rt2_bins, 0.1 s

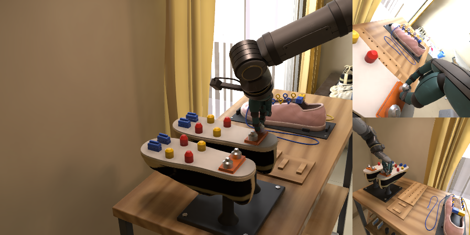R 481 52 182, 0 1 -100, -3 -100 -1, 8, tips 13 24 104, 15 52 105, 6 38 53. Base. Camera 169 876 612, 50 -76 -42, -85 -53 -6

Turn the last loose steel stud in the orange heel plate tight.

0 128 128 128 128 128 129 255 128 124 129 127 133 130 128 128 128 128 128 128
